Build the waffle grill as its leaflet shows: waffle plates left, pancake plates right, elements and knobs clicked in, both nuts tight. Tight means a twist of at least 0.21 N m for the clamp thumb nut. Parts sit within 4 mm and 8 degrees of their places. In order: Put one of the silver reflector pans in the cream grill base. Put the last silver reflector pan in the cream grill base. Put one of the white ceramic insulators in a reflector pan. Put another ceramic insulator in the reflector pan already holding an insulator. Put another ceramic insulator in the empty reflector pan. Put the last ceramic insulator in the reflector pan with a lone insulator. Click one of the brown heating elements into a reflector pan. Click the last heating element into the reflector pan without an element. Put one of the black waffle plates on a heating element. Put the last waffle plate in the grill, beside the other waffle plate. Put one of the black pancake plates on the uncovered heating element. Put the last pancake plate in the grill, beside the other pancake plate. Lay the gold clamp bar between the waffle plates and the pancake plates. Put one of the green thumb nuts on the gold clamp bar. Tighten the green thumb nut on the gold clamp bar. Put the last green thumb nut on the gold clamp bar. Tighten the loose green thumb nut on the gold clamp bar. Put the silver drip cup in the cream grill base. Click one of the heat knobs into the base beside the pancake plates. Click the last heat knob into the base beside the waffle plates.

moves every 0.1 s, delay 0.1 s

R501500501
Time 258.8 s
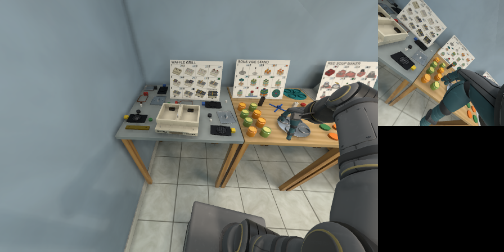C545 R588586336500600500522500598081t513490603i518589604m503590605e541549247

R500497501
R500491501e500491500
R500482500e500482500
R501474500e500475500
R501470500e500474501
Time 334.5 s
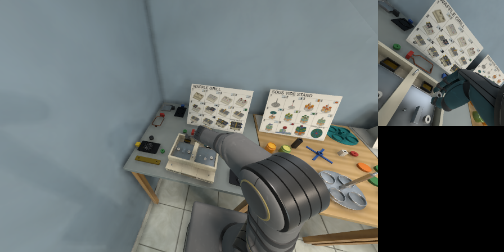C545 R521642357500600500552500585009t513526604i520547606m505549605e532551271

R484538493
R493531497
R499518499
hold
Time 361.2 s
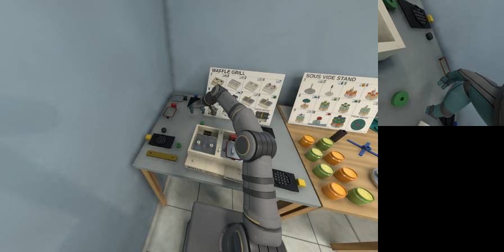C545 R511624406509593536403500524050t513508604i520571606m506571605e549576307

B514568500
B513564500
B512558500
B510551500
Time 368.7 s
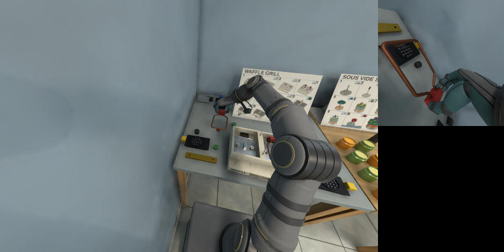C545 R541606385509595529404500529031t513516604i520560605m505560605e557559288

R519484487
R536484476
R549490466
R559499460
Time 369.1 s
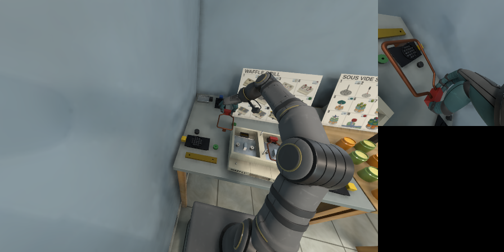C545 R547602381509595530404500529031t513516604i520560605m505560605e558558285

R560508459
R551521466
R538530474
R522533485
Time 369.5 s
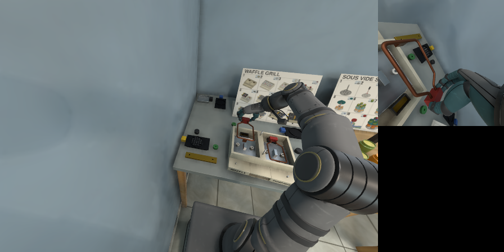C545 R568605366509595530404500529031t513516604i520560605m505560605e560554276

R511529493
R503519498
hold
hold
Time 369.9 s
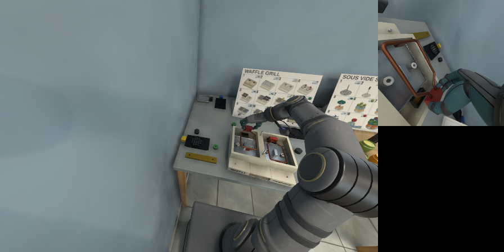C545 R572614364509595530404500529031t513516604i520560605m505560605e562554275

hold
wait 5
R500509500501499500500
R499517500503499501500
R499521500
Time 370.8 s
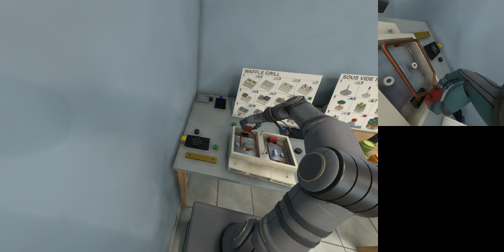C545 R572615364509595530404500529031t513516604i520560605m505560605e562555276

R500517501
hold
R500504500
hold
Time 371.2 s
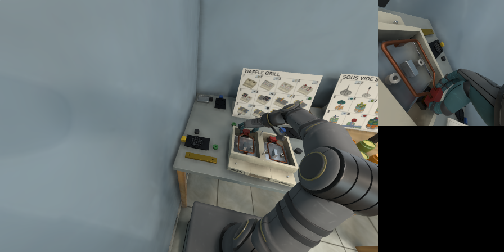C545 R572622364508594532404499528031t513516604i520560605m505560605e563555276

hold
hold
R501500501
hold
R501501501t500517497m500493498
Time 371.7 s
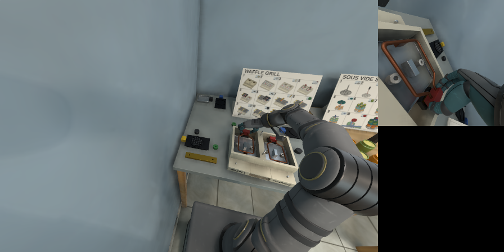C545 R572622364508594532404499528031t513516604i520560605m505560605e563555276

R501502500
R501506500
R500508500
R500507500
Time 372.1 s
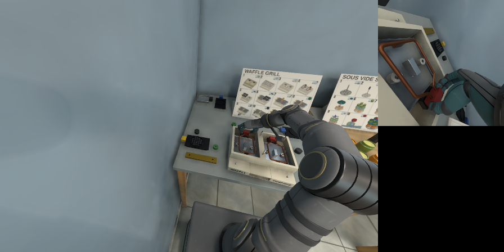C545 R572623364508594532404499528031t512516604i520559605m505560605e563555276

hold
hold
hold
Rt503521494i498489497m500491497
Rt504533488i498483494m500485494
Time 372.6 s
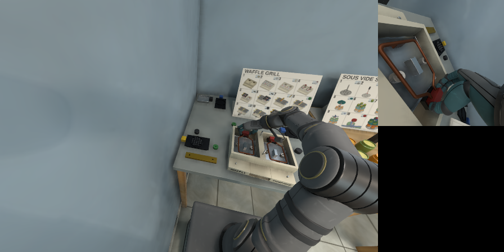C545 R572625364508594532404499528031t512516605i520559605m505560605e564556277

R500502500t505538484i497479493m499482493
R500504500t505539483i497478492m499481492
R500507500
R501508500
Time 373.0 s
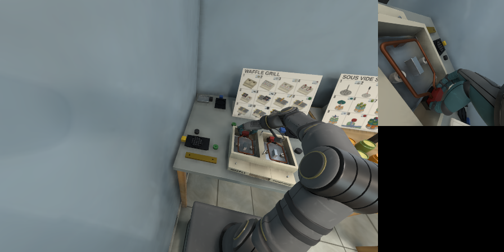C545 R572625364508594532404499528029t511517604i519559605m506560605e564556277

R501511500
R501513500
R501514501
R501515501
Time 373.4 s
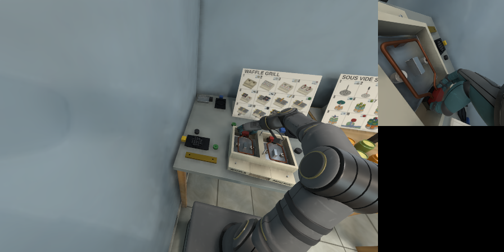C544 R572626364508594533404499528029t510517604i518559605m506559604e564556278

hold
R501514501
R501509501
R501503501
R501499501
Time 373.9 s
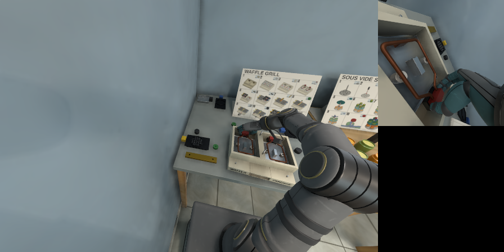C544 R572626365508594533404498529029t510517604i518558605m506559604e564556278

R501497501
R501495500
R501494500
hold
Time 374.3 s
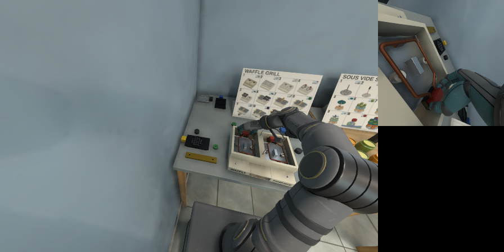C545 R572625364508594532404499528030t511517604i518559605m506559605e564556277

hold
Rt503531489i499483495m499485494
Rt501511498i500494499m499495499
Rt500499500i499500500m500501500
Ri499501500
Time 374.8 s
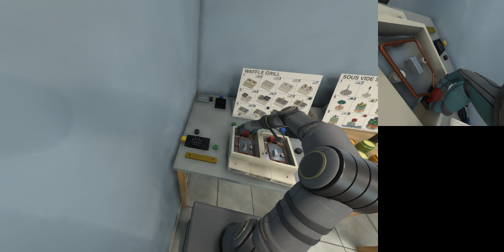C545 R572625364508594532404499528031t513516604i520560606m506560605e564556277

Rt499499499i499502499m500501499
Rt499498500i500502500m500502500
Rt500494500i500505500m500505500
Rt500493500i501508500m500508500
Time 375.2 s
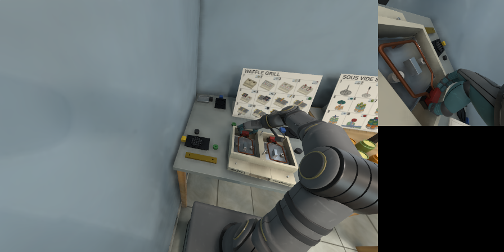C545 R572624364508594532404499528036t512514604i519562605m506562605e564556277

Rt501496500i501506500m499506500
Rt501499500i501502500m499502500
R500499500
R500492500t500501500
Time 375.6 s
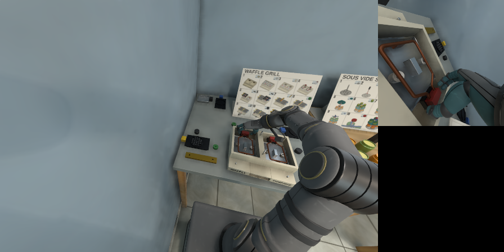C545 R572624364508594532404499528048t513509604i520569605m505569605e564556277

R500483500
R500472500
R500464500500500499500
R500461500
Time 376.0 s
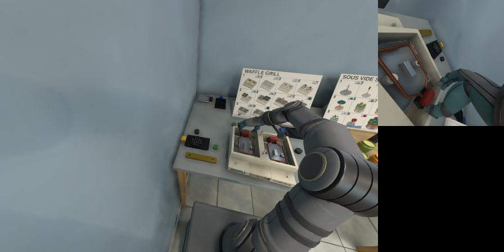C545 R572619364508594532404499528047t513509604i520569605m505569605e562555276

R500464500
R500476500
R501488500
hold
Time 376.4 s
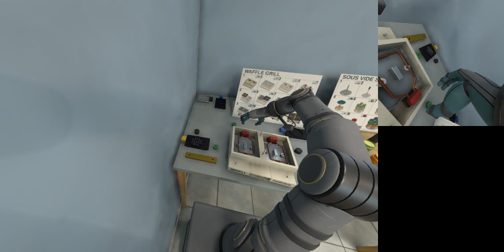C545 R572606364509594532404500528046t513509604i520569605m505569605e560554274

hold
hold
R500500501
R500496501e500497500
R500490501e500490500
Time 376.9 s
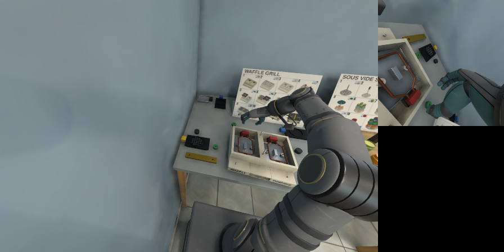C545 R572606364509594532404500528046t513509604i520569605m505569605e560554274

R500481500e500481500
R500474500e500476500
R501468500e500474500
R501470500e500474500
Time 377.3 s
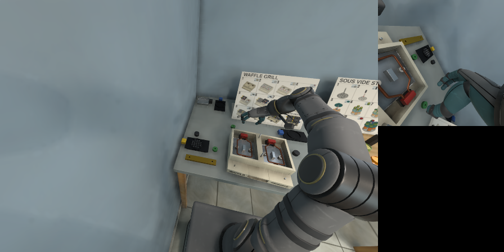C545 R572605364509594532404500528046t513509604i520569605m505569605e560555274

R501472500e500474500
R500474500e500474500
R500474500e500474500
R500475500e500474500
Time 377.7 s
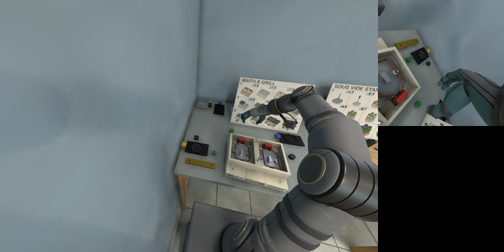C545 R572604364509594532404500528046t513509604i520569605m505569605e560555274

R501475500e500474500
R501474500e500474500
R501474500e500474501
R500475501e500474500
